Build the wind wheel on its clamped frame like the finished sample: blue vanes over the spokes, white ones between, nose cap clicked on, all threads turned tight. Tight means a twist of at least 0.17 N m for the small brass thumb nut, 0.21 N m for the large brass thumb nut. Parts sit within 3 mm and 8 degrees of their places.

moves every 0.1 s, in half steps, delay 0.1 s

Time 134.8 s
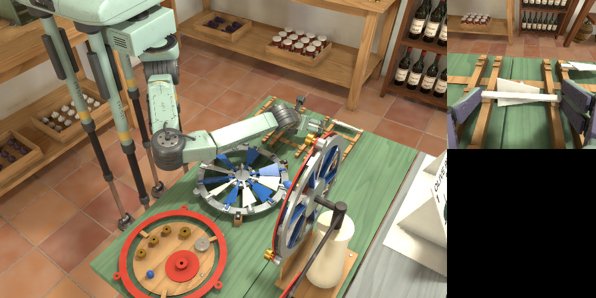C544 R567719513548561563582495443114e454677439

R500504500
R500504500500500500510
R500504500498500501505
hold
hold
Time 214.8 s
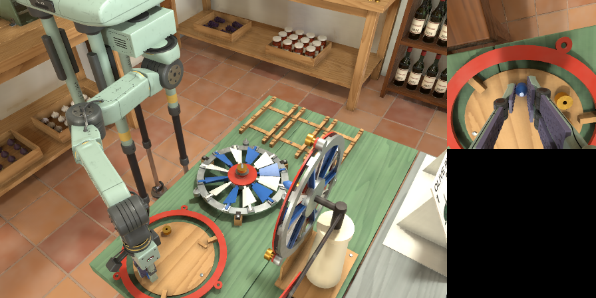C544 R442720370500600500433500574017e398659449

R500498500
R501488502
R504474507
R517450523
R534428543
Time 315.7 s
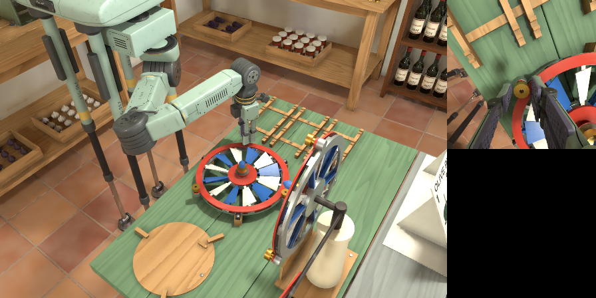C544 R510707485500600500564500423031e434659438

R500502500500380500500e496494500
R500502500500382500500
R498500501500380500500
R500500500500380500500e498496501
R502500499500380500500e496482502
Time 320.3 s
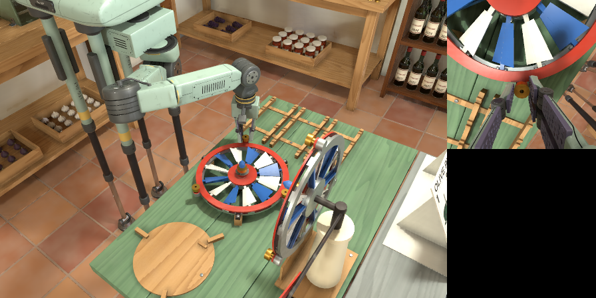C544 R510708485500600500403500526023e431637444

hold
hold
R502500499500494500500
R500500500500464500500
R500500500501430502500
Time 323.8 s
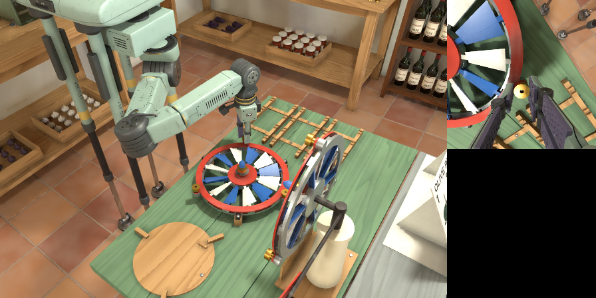C544 R510708485500600500477500597023e434662438

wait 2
R501500502500534500500
R501500502500572500500
R501500502500602500500
R501500502500620500500
R501500502500628500500
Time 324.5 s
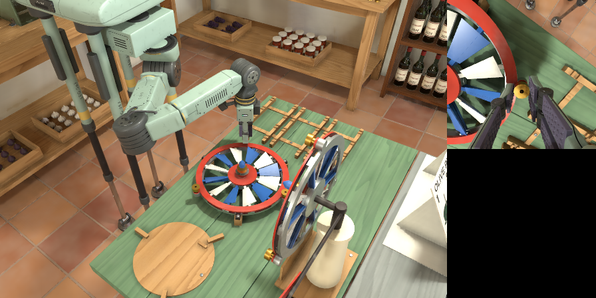C544 R510708485500600500518500598023e434659439

R501500502500630500500
R501500502500628500500
R500500500500626500500
R500500500500628500500
R500500500500626500500e494448514
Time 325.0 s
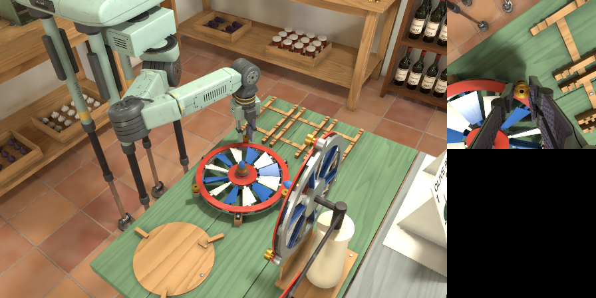C544 R510708486500600500599500515023e432647441

R500500500500624500500
R500500500500628500500
R500500500500630500500e498484505
R500500500500626500500e499494503
R500500500500626500500e501506497
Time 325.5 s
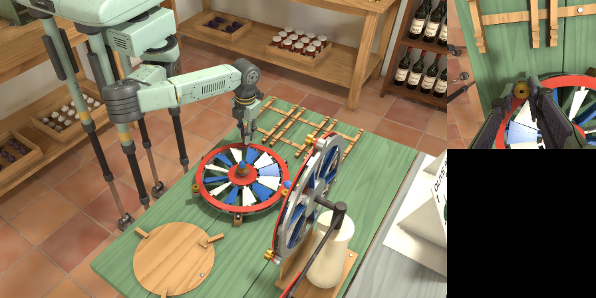C544 R510708486500600500557500418023e431638443

R500500500500628500500e500498500
R500500500500628500500e500498500
R500500500500626500500e500500500
R500500500500626500500e500502500
R498500501500628500500e500504500
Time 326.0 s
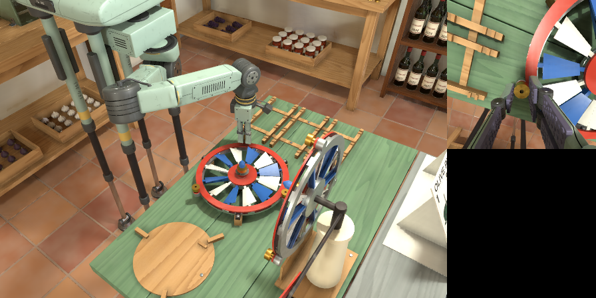C544 R510708486500600500461500408023e431638443

R498500501500628500500e499492503
R498500501500624500500e500500500
R498500501500612500500e501496502
R498500501500596500500e500502500
R498500501500570500500e502516495
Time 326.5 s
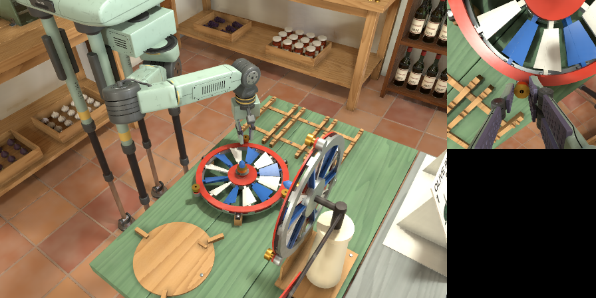C544 R510708485500600500400500492023e431638443

R498500501500544500510
R498500501500522500508
hold
hold
R502500499502492499500
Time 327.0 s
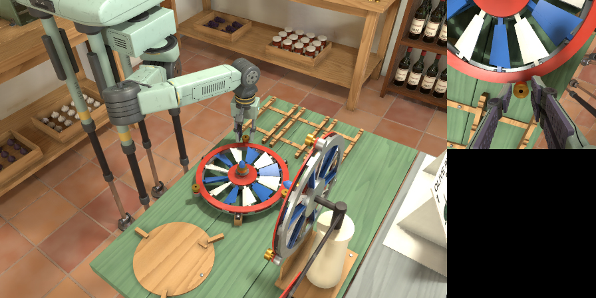C544 R510708486500600500404500529031e431639443

R500500500500464500500
R500500500500432500500
R501500502500402500500e505538488
R502500499500388500500
R500500500500380500500
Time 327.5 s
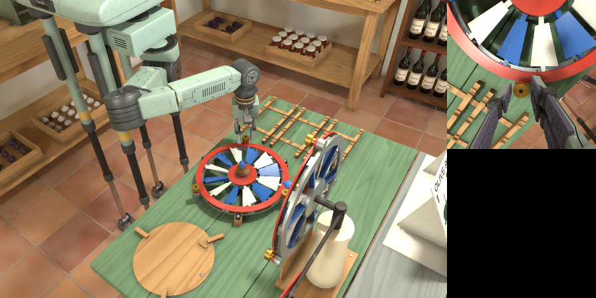C544 R510708486500600500403500477031e431646441

R500500500500378500500e509544491
R500500500500378500500
R500500500500380500500
R500502500498380501500
R500502500498382501500
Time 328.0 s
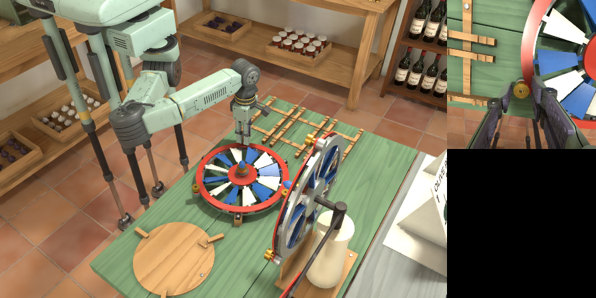C544 R510708486500600501473501404031e433656439

R500500500500378500500e509540495
R500500500500380500500e502510499
R500500500500380500500e498492501
R500500500500378500500
R500500500500380500500e501496502
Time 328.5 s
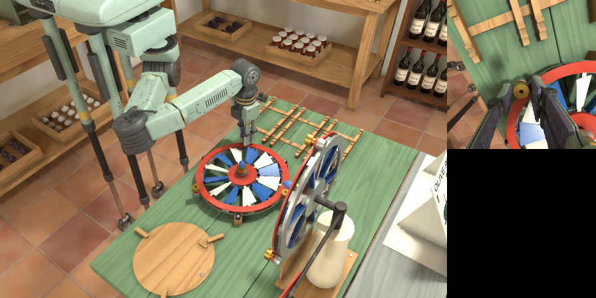C544 R510708485500600500565500424031e434658439

R500500500500380500500e498492501
R498500501500380500500
R500500500500380500500e504512500
R500500500500378500500e498492501
R500500500500380500500
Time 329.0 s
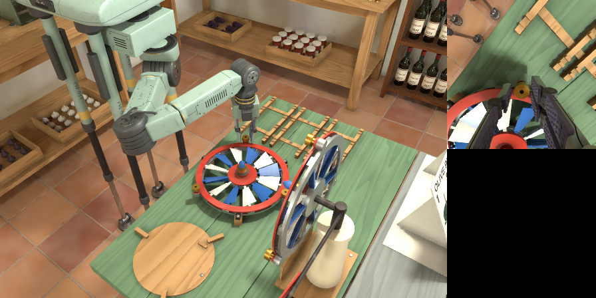C544 R510708485500600500596500529031e434659439

R500500500500378500500e504508500
R500502500500378500500e498492501
R500500500498380501500
R500498500498384501500
R500500500500404500500
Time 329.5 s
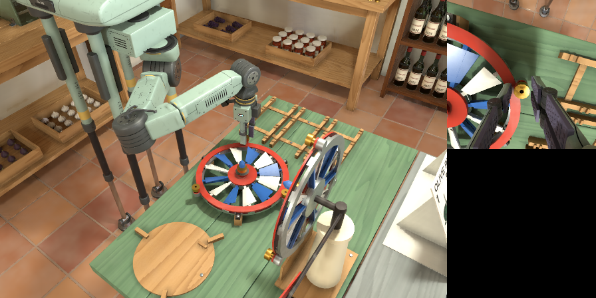C544 R510708486500600500520500598031e435660438

R500500500500430500482
R500500500500462500500
hold
hold
hold
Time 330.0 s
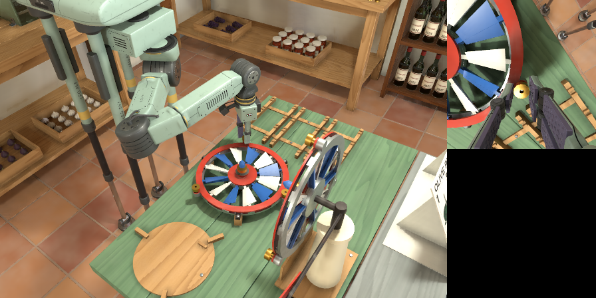C544 R510708485500600500476500597024e435663438

hold
hold
hold
R501500502500536500500
R501500502500574500500
R501500502500604500500
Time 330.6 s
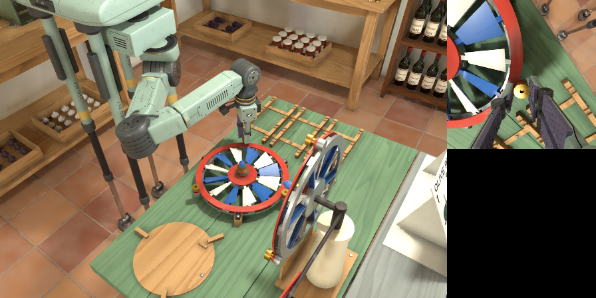C544 R510708485500600500484500599023e435662438

R501500502500618500500
R501500502500628500500
R501500502499628498500
R500500500499626498500
R500500500500626500500
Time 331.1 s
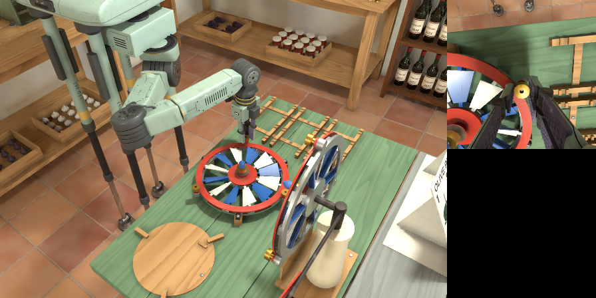C544 R510708486500600500576500565023e433654439

R500500500500626500500
R500500500500626500500
R500500500500626500500
R500500500500626500500
R500500500500626500500
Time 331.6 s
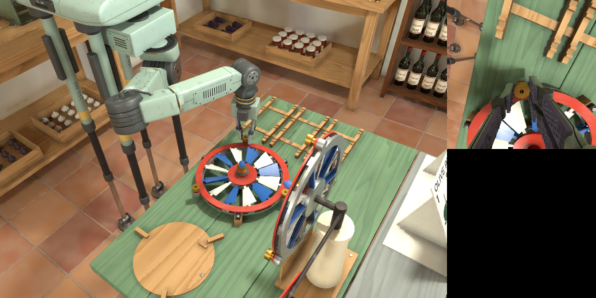C544 R510708486500600500592500460023e431644442

R500500500500626500500e497482506
R500500500500628500500e498488505
R500500500500626500500e499506498
R500500500500628500500e501496502
R500500500500628500500e500500500
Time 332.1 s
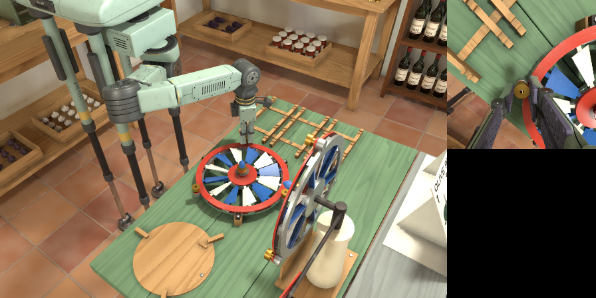C544 R510708486500600500492500400023e431638443

R498500501500626500500e501498502
R498500501500628500500e501508497
R498500501500626500500e502504499
R498502501500624500500e499492503
R498502501500616500500e502504499
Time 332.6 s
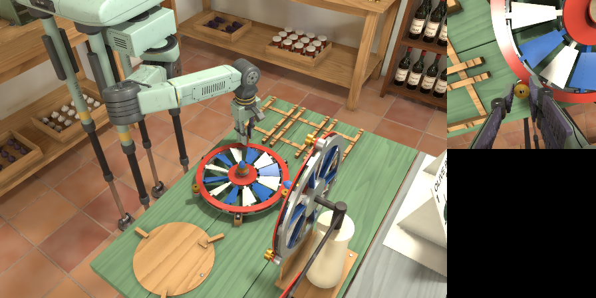C544 R510708485500600500407500463023e431638443

R498502501500598500500
R498502501500570500500e499494503
R498502501500542500510
R498500501500520500508
hold
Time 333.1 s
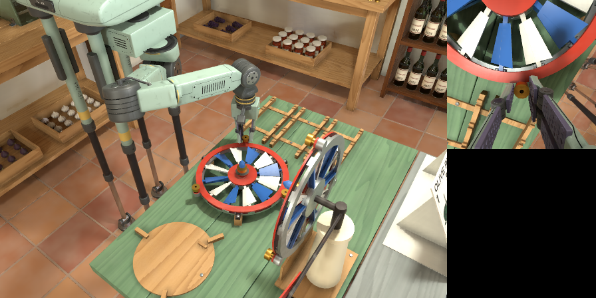C544 R510708485500600500404500528023e431637444

hold
hold
hold
R502500499500494500500
R502500499500464500500
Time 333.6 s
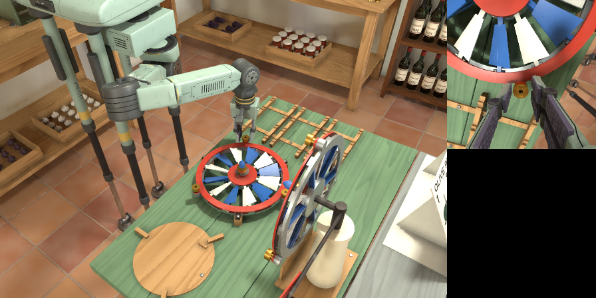C544 R510708486500600500404500529031e431637444

R500500500500430500500
R500500500500402500500
R501502502501388502500
R500500500501380502500e509548486
R500500500500378500500
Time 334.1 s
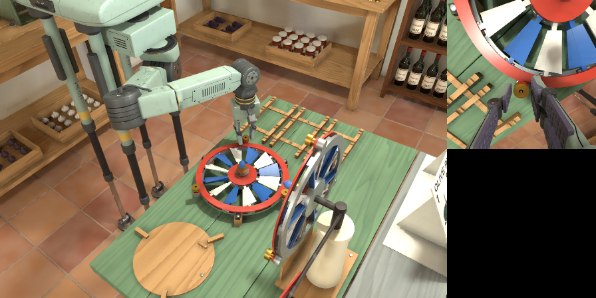C544 R510708486500600500406500467031e431643442

R500500500500378500500
R500500500500380500500
R500500500500380500500
R500500500500380500500
R501502502500376500500
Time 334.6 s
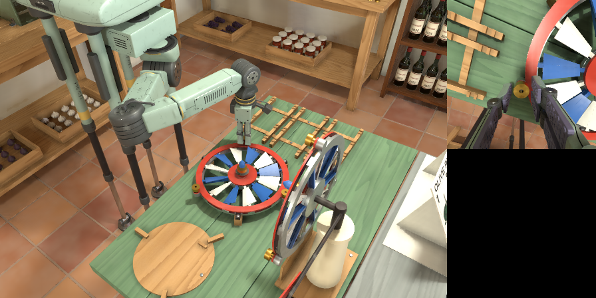C544 R510708486500600500494500400031e433655439

R500502500500378500500e509538495
R500500500500380500500e505522497
R500500500500380500500e500498500
R500500500500380500500
R500500500500378500500
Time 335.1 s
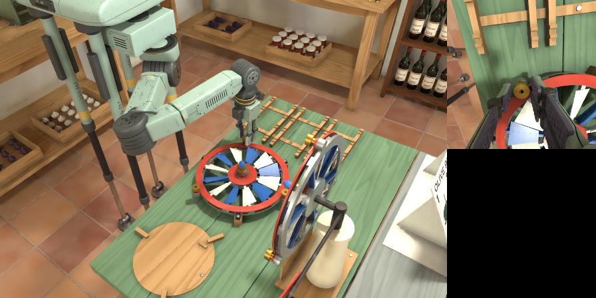C544 R510708486500600500579500438031e434659438

R500500500500382500500e498492501
R500500500500380500500
R500500500500380500500
R500500500500376500500e501492502
R500500500500380500500e496480502
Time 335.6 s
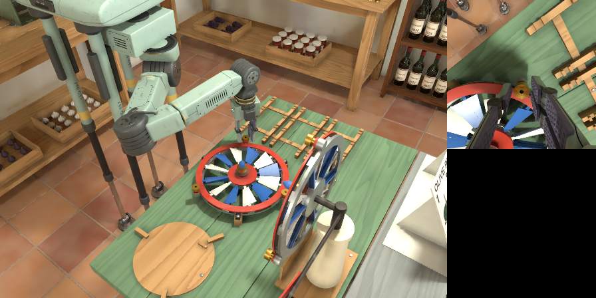C544 R510708486500600501586500550031e434660438

R500498500500382500500
R500500500500378500500e502508499
R500502500500382500500e498492501
R500500500500402500500
R500500500500430500482
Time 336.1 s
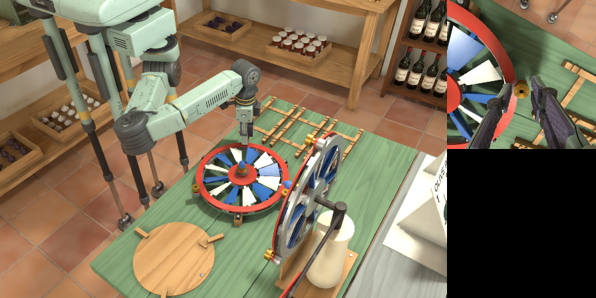C544 R510708486500600500509500600031e434659438

R500500500500460500500
hold
hold
hold
hold
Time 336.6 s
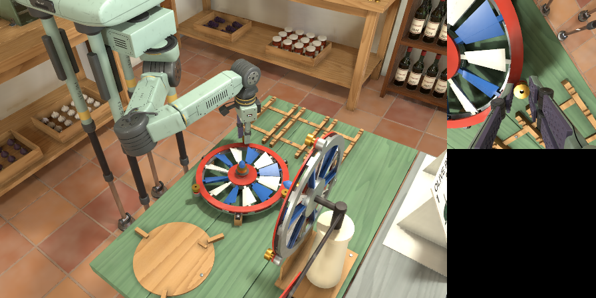C544 R510708485500600500476500597023e434661438

hold
hold
R501500502500536500500
R501500502500572500500
R501500502500602500500
R501500502500612500500
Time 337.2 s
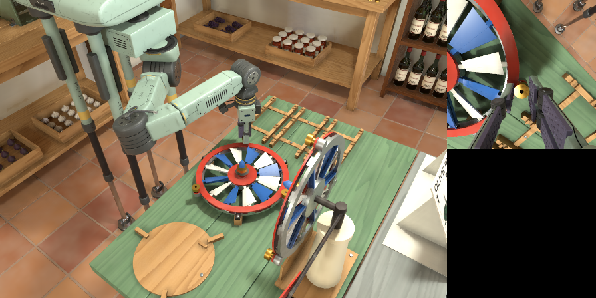C544 R510708485500600500500500600023e434659439

R501500502500620500500
R501500502499622498500
R500500500499620498500
R500500500500620500500
R500500500500620500500
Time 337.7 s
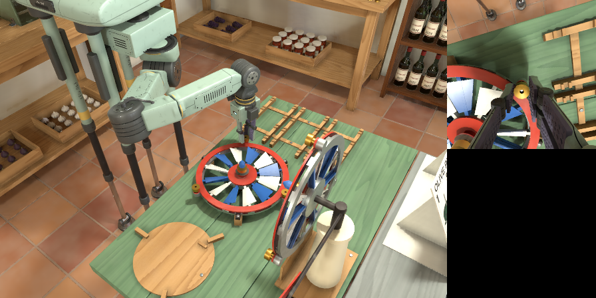C544 R510708486500600500591500542023e432648440

R500500500500618500500
R500500500500622500500
R500500500500620500500
R500500500500620500500e498476508
R500500500500620500500e497488504
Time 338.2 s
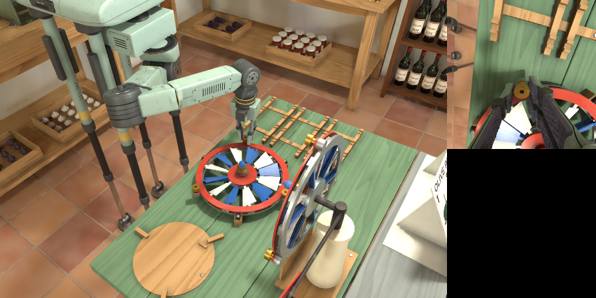C544 R510708486500600500587500451023e431639443

R500500500500622500500e500498500
R500500500500622500500e499502498
R500500500500618500500e499494503
R500500500500620500500e499504498
R500500500500622500500
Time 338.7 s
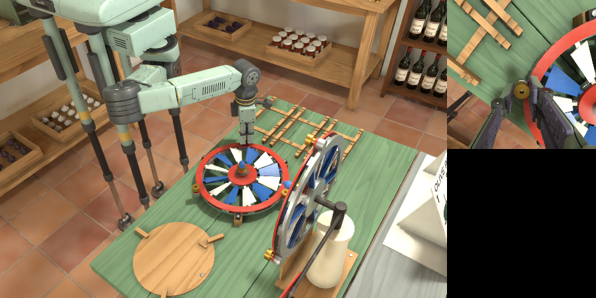C544 R510709486500600500489500401023e431638443

R498500501500620500500e501508497
R498500501500608500500e499508498
R498500501500596500500
R498500501500582500500e500498500
R498500501500572500500e502514495
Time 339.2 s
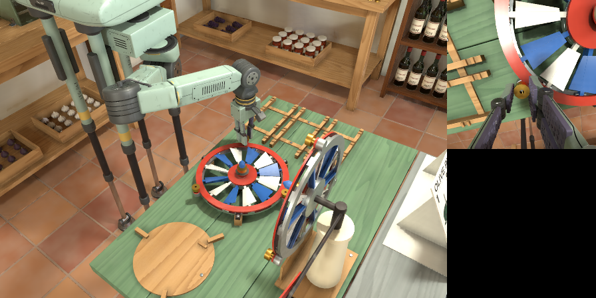C544 R510709485500600500412500452023e431637444

R498500501501556502500
R498500501501546502500
R500500500500534500500
R498500501500524500500
hold
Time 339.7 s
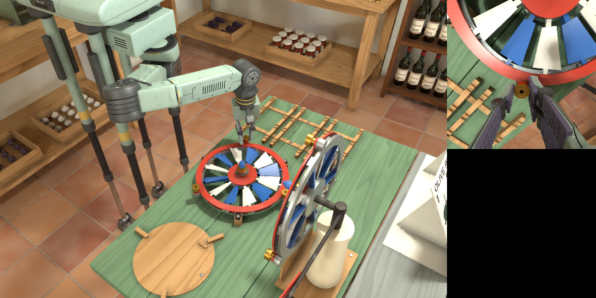C544 R510709485500600500400500492023e431637444

hold
hold
R498500501500502500510
R498500501500502500508
hold
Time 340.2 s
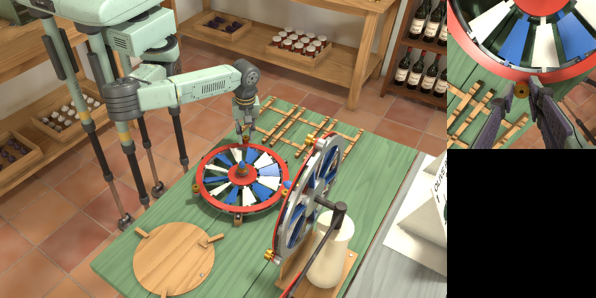C544 R510709486500600500400500496029e431636444

hold
hold
hold
R500492500
R500480500
R502456499e496502500
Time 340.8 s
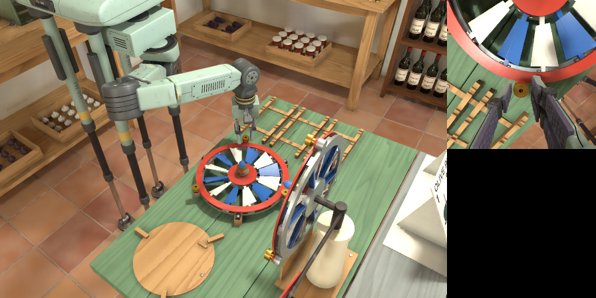C544 R510707486500600500400500496031e430636444

R500436500e500516496
R500424500e501508497
R500422500501500502540e500486504
R501420502501500502540
R501420502500500500540
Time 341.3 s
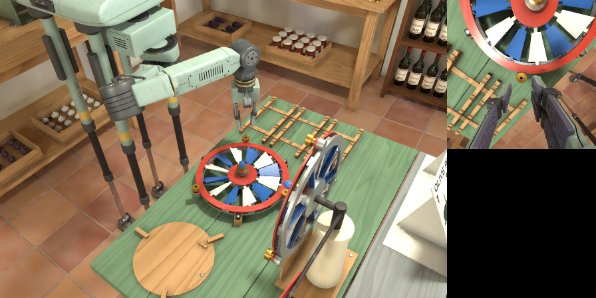C544 R510688486500600500400500496038e430634445

R500422500500500500540
R500430500500498500534
R500452500
R500480500
hold
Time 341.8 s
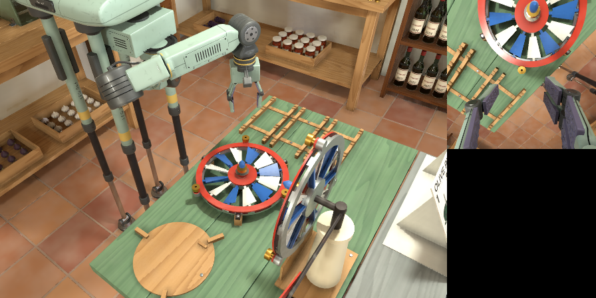C544 R510674486501600500400501495077e429629447

R500502500
R500504500
hold
hold
hold
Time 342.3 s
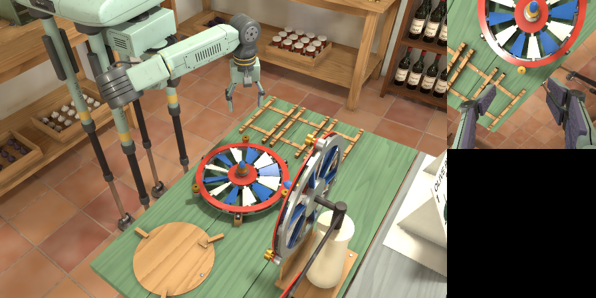C544 R510674486500600500400500495080e429629447

hold
hold
hold
hold
hold
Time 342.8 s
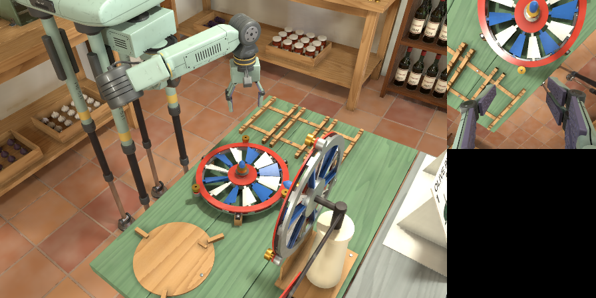C544 R510674486500600500400500495080e429629447

hold
hold
hold
hold
hold
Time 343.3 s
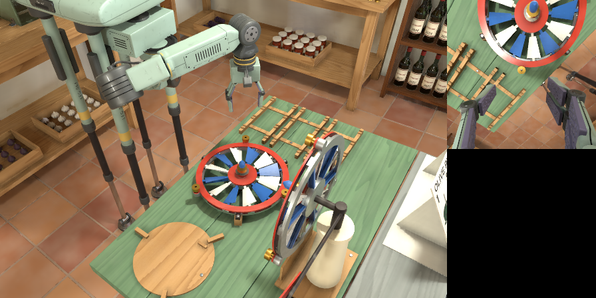C544 R510674486500600500400500495080e429629447

done
